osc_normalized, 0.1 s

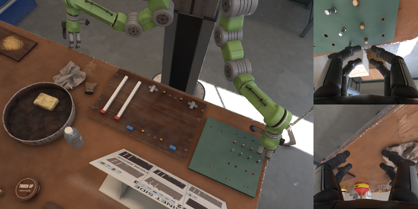R 216 -594 95, 24 -24 -94, 68 73 -1, 72, tips 18 -44 146, 18 44 146, -18 44 146, -18 -44 146. L 510 505 71, 11 27 -96, -93 38 0, 20, tips 18 18 146, 18 -18 146, -18 -18 147, -18 18 146. Base. Camera 983 112 1064, -48 -12 -87, -30 95 3

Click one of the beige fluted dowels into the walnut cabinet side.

[0.000, 0.000, 0.000, 0.000, 0.000, 0.000, -0.15, 0.000, 0.000, 0.000, 0.000, 0.000, 0.000, 0.000, 0.000, 0.000, 0.000, 0.000, 0.000, 0.000, -0.003, -0.054, 0.000, 0.000, 0.000, 0.68, 0.000, 0.000, 0.000, 0.000, 0.000, 0.000, 0.000, 0.019, -0.006, 0.000, 0.000, 0.000, 0.000, 0.000, 0.000]
